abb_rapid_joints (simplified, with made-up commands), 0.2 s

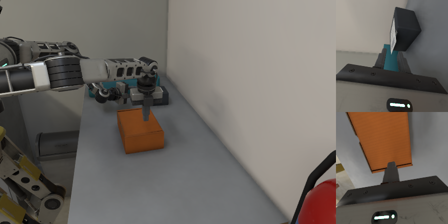R joints 98 5 -110 48 116 -77 -57, 575 -32 136, -1 14 -99, 100 9 0, 0. L joints 80 51 -122 95 -12 -79 34, 578 394 86, 85 52 -12, -14 0 -99, 30. Torso joints 389. Base. Camera 468 -862 562, 21 88 -43, 98 -21 3
T_ROB_R: MoveAbsJ [98.4,5.1,-110.3,47.9,116.3,-77.0,-56.9], v10, fine, tool0;
T_ROB_R: g_MoveTo 0.0;
T_ROB_L: MoveAbsJ [80.0,51.0,-122.4,94.9,-11.9,-79.0,34.4], v10, fine, tool0;
T_ROB_L: g_MoveTo 30.4;
Set_torso [388.6];
Set_base [0.0,0.0,0.0];

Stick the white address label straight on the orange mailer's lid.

T_ROB_L: MoveAbsJ [79.5,49.9,-121.8,90.9,-11.7,-76.0,34.8], v100, fine, tool0;
